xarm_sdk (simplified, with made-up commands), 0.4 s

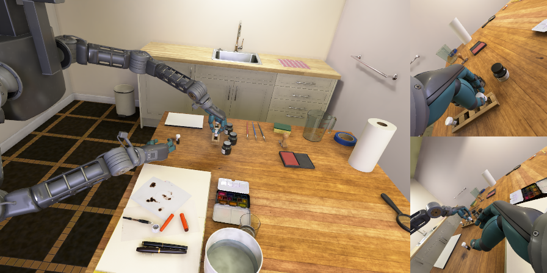R 527 -80 1043, 3 96 -27, 100 -3 0, 35, tips 15 21 124, 23 71 125, 7 72 125, -10 40 66. L 755 161 973, 4 4 -100, -99 10 -3, 11, tips 15 -34 124, 25 -57 125, 6 -62 125, -10 -43 55. Base. Camera 662 -890 1594, 3 85 -53, 100 2 8
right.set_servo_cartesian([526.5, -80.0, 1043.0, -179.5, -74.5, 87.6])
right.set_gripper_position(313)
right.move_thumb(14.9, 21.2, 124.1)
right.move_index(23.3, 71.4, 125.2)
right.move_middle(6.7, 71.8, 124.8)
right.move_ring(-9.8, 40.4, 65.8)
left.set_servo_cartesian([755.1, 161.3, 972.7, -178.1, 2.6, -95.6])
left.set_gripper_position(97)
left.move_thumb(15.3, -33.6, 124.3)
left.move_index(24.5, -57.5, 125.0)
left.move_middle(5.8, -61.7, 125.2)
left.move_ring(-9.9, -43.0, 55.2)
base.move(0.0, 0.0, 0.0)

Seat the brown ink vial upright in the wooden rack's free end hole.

right.move_thumb(14.7, 21.1, 124.2)
right.move_index(23.4, 71.4, 125.2)
right.move_middle(6.6, 72.8, 124.7)
right.move_ring(-9.9, 40.6, 65.7)
left.set_servo_cartesian([754.9, 160.8, 961.6, -178.1, 2.6, -95.6])
left.set_gripper_position(0)
left.move_thumb(16.2, -49.4, 119.3)
left.move_index(23.2, -52.9, 123.7)
left.move_middle(5.5, -51.2, 120.7)
left.move_ring(-9.9, -42.6, 55.6)
base.move(0.0, -0.1, 0.0)
